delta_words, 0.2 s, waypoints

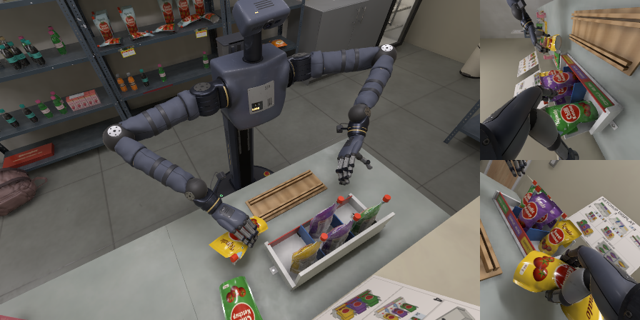R -19 728 319, 28 92 -25, 82 -37 -44, 53, tips 20 13 125, 21 82 125, 4 79 125, -13 87 122, -27 98 105. L 383 666 500, 37 63 -69, 88 0 47, 96, tips 15 19 118, 21 -112 121, 4 -113 121, -13 -114 118, -28 -111 98. Base. Camera 1658, -4 75 66, 100 5 0

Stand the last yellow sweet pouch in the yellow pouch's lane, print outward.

R right 28 up 17 away 11 tipnear 14 ccw 10 tipleft 4 close 14t500508500i500496501m499499500r500499500l500501500 L right 4 up 1 away 1 tipaway 0i500497497l500500499 B500500500
